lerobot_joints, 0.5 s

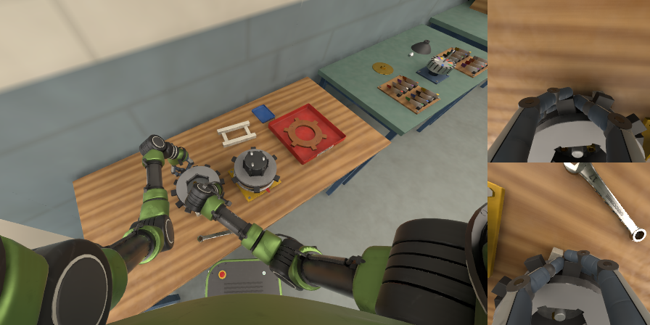R joints -53 10 85 -38 -88 -96, 408 114 871, -1 5 -100, -86 51 3, 8, tips 0 -14 144, 12 2 144, -12 21 146. L joints 13 17 75 38 -86 103, 580 274 871, -5 1 -100, 44 -90 -3, 9, tips 0 14 144, 12 -3 145, -12 -21 146. Torso joints 728. Base. Camera 103 0 1718, 52 -2 -85, -3 -100 0
{"right_j1.pos": -53.4, "right_j2.pos": 10.0, "right_j3.pos": 84.7, "right_j4.pos": -37.8, "right_j5.pos": -88.4, "right_j6.pos": -96.1, "right_grip.pos": 6, "right_thumb_x.pos": 0.0, "right_thumb_y.pos": -13.5, "right_thumb_z.pos": 144.0, "right_index_x.pos": 11.5, "right_index_y.pos": 2.0, "right_index_z.pos": 144.0, "right_middle_x.pos": -11.5, "right_middle_y.pos": 21.4, "right_middle_z.pos": 146.5, "left_j1.pos": 13.3, "left_j2.pos": 17.3, "left_j3.pos": 74.8, "left_j4.pos": 37.5, "left_j5.pos": -85.5, "left_j6.pos": 102.9, "left_grip.pos": 7, "left_thumb_x.pos": 0.0, "left_thumb_y.pos": 14.3, "left_thumb_z.pos": 143.9, "left_index_x.pos": 11.5, "left_index_y.pos": -2.9, "left_index_z.pos": 144.5, "left_middle_x.pos": -11.5, "left_middle_y.pos": -20.7, "left_middle_z.pos": 146.3, "t1.pos": 727.5, "forward.pos": 0.0, "left.pos": 0.0, "turn_left.pos": 0.0}

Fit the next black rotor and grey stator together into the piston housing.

{"right_j1.pos": -53.1, "right_j2.pos": 10.1, "right_j3.pos": 87.4, "right_j4.pos": -36.9, "right_j5.pos": -90.3, "right_j6.pos": -98.0, "right_grip.pos": 0, "right_thumb_x.pos": 0.0, "right_thumb_y.pos": 9.0, "right_thumb_z.pos": 132.1, "right_index_x.pos": 11.5, "right_index_y.pos": -9.0, "right_index_z.pos": 138.5, "right_middle_x.pos": -11.5, "right_middle_y.pos": -2.6, "right_middle_z.pos": 136.5, "left_j1.pos": 13.0, "left_j2.pos": 17.3, "left_j3.pos": 77.6, "left_j4.pos": 36.8, "left_j5.pos": -87.9, "left_j6.pos": 105.1, "left_grip.pos": 0, "left_thumb_x.pos": 0.0, "left_thumb_y.pos": -9.6, "left_thumb_z.pos": 131.3, "left_index_x.pos": 11.5, "left_index_y.pos": 9.8, "left_index_z.pos": 138.1, "left_middle_x.pos": -11.5, "left_middle_y.pos": 3.3, "left_middle_z.pos": 137.3, "t1.pos": 727.8, "forward.pos": 0.0, "left.pos": 0.1, "turn_left.pos": 0.0}
